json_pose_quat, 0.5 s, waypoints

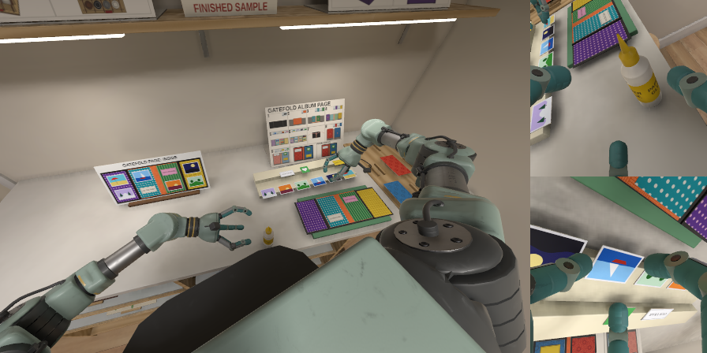R 420 -563 82, 10 45 -89, 20 87 46, 48, tips 0 -33 147, 28 16 146, -28 16 146. L 359 -106 119, -28 -88 -38, -96 28 6, 86, tips 0 51 146, 44 -25 147, -45 -26 147. Base. Head -29 49. Camera 94 -40 686, 58 -31 -75, -48 -88 0
{"right": {"position": [0.420, -0.563, 0.082], "rotation": [0.026, 0.108, 0.966, 0.234], "gripper": 0.048, "thumb": [0.000, -0.033, 0.147], "index": [0.028, 0.016, 0.146], "middle": [-0.028, 0.016, 0.146]}, "left": {"position": [0.359, -0.106, 0.119], "rotation": [0.461, 0.513, -0.653, 0.313], "gripper": 0.086, "thumb": [0.000, 0.051, 0.146], "index": [0.044, -0.025, 0.147], "middle": [-0.045, -0.026, 0.147]}, "base": [0.000, 0.000, 0.000], "head": [-0.498, 0.850]}

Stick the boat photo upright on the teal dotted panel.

{"right": {"position": [0.427, -0.563, 0.065], "rotation": [0.027, 0.105, 0.964, 0.242], "gripper": 0.049, "thumb": [0.000, -0.032, 0.147], "middle": [-0.028, 0.016, 0.147]}, "left": {"middle": [-0.045, -0.026, 0.146]}}
